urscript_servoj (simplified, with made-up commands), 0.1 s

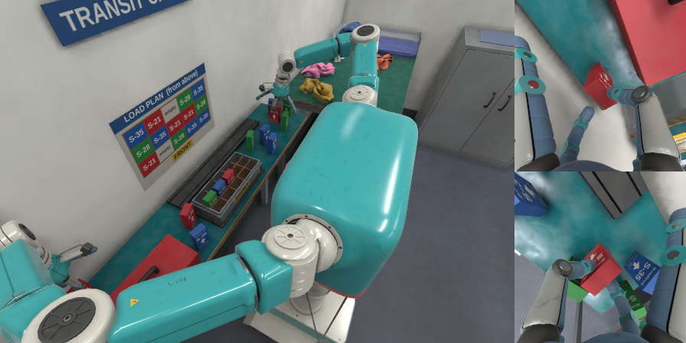R joints 82 100 -89 115 -85 64 -63, 408 -457 105, 18 1 -98, 8 -100 0, 20, tips 0 -16 123, 92 0 112, 0 17 123, -94 0 110. L joints 84 76 -90 72 -75 79 -155, 521 494 105, 1 -1 -100, -97 -23 -1, 27, tips 0 20 123, 94 0 111, 0 -20 123, -93 0 112. Torso joints 429. Base. Camera -2 472 744, 33 -60 -73, -88 -47 -2
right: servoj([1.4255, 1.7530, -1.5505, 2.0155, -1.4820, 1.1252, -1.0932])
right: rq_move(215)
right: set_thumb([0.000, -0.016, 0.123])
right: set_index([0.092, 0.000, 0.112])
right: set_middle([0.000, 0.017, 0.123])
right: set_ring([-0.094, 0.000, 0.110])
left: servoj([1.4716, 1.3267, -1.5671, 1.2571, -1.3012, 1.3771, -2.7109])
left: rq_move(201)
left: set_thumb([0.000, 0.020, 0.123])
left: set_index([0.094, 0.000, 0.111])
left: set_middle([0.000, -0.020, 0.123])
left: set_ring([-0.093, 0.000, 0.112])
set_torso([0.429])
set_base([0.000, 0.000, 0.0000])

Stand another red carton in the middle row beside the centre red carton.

right: servoj([1.5105, 1.7843, -1.4664, 2.0027, -1.3881, 1.2772, -1.1363])
right: rq_move(246)
right: set_thumb([0.000, -0.013, 0.121])
right: set_index([0.087, 0.000, 0.116])
right: set_middle([0.000, 0.010, 0.121])
right: set_ring([-0.089, 0.000, 0.114])
left: set_index([0.097, 0.000, 0.108])
left: set_ring([-0.096, 0.000, 0.108])
set_base([0.000, 0.000, -0.0004])
